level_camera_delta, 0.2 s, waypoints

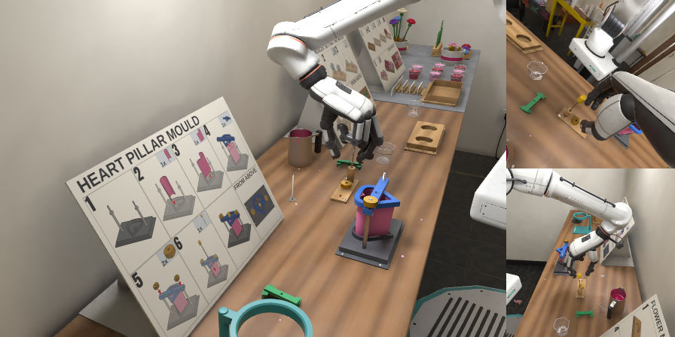R 227 453 963, 6 100 -1, 95 -6 -30, 38, tips 21 37 176, 34 97 178, 9 96 178, -14 57 93, -30 56 85. Base. Camera 560, 0 46 89, 100 0 0

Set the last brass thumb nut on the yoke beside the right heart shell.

R500530500500500501501t500500500i500500500m500499499r500500500l500500500 B500500500
